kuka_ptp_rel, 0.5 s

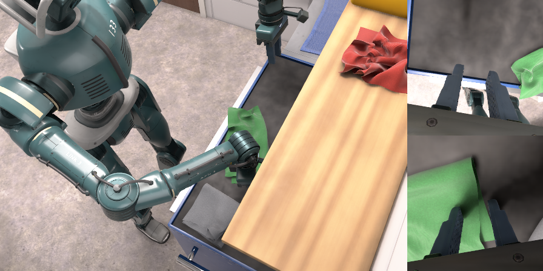R joints 82 12 -96 71 87 -76 35, 522 -7 402, 1 9 -100, 42 -90 -8, 33. L joints 53 69 -43 112 83 -93 37, 438 330 517, 18 -14 -97, 0 -99 14, 30. Torso joints 499. Base. Camera 736 -403 1417, -34 39 -86, 86 49 -12

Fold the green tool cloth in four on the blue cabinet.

R: PTP_REL {A1 -0.24, A2 -0.08, A3 0.20, A4 -0.48, A5 0.31, A6 -0.03, A7 -0.95}
R: GRIP(29.0)
L: PTP_REL {A1 -0.02, A2 0.04, A3 0.02, A4 -0.06, A5 0.04, A6 0.03, A7 -0.08}
